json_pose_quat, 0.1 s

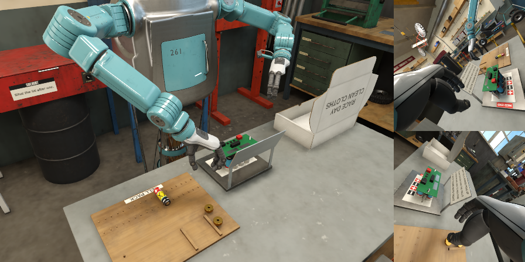R 498 -207 1006, 0 0 -100, 55 84 0, 38, tips 15 19 125, 24 71 125, 6 72 125. L 415 164 1084, 24 -31 -92, -56 73 -39, 30, tips 15 -24 124, 24 -69 125, 6 -69 125. Base. Camera 994 -622 1557, -66 51 -55, 61 79 0
{"right": {"position": [0.498, -0.207, 1.006], "rotation": [0.001, -0.285, -0.958, 0.000], "gripper": 0.038, "thumb": [0.015, 0.019, 0.125], "index": [0.024, 0.071, 0.125], "middle": [0.006, 0.072, 0.125]}, "left": {"position": [0.415, 0.164, 1.084], "rotation": [0.063, -0.317, 0.928, -0.186], "gripper": 0.030, "thumb": [0.015, -0.024, 0.124], "index": [0.024, -0.069, 0.125], "middle": [0.006, -0.069, 0.125]}, "base": [0.000, 0.000, 0.000]}

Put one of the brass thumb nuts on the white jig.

{"right": {"position": [0.527, -0.223, 0.956], "rotation": [0.001, -0.314, -0.949, 0.000], "gripper": 0.032, "thumb": [0.015, 0.023, 0.125], "index": [0.024, 0.072, 0.125], "middle": [0.007, 0.072, 0.125]}, "left": {"position": [0.415, 0.165, 1.084]}}
